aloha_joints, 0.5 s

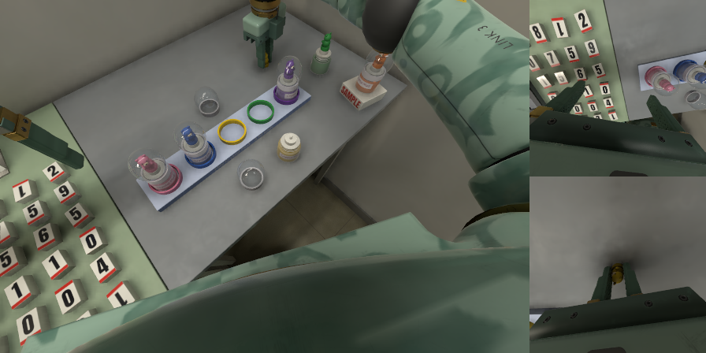R joints 104 11 -94 38 124 -102 23, 700 -169 816, 0 0 -100, 58 -81 0, 21. L joints 104 63 -63 134 160 -139 127, 389 254 963, 1 0 -100, 1 -100 0, 110. Torso joints 186. Base. Camera 194 -17 1193, 38 -11 -92, -29 -96 0
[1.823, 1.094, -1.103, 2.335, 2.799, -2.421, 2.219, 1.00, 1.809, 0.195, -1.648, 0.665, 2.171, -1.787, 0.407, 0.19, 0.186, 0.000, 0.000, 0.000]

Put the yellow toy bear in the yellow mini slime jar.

[1.824, 1.094, -1.103, 2.336, 2.800, -2.421, 2.220, 1.00, 1.863, 0.233, -1.701, 0.756, 2.235, -1.802, 0.431, 0.01, 0.186, 0.000, 0.000, 0.000]
